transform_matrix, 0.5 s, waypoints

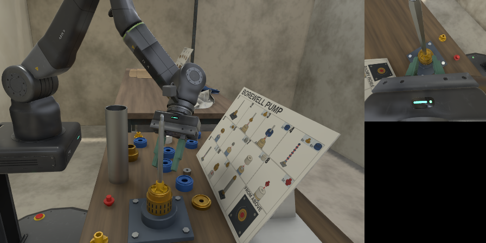R 466 -367 856, -30 -57 -77, -88 47 0, 35. Base. Camera 406 -839 1129, 18 92 -33, 98 -17 6
matrix: -0.361 -0.882 -0.303 0.466 -0.675 0.471 -0.568 -0.367 0.644 0.000 -0.765 0.856; gripper: 0.035
base: 0.000 0.000 0.000

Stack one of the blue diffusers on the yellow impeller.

matrix: -0.134 -0.985 -0.112 0.513 -0.754 0.175 -0.633 -0.290 0.643 0.000 -0.766 0.831; gripper: 0.073
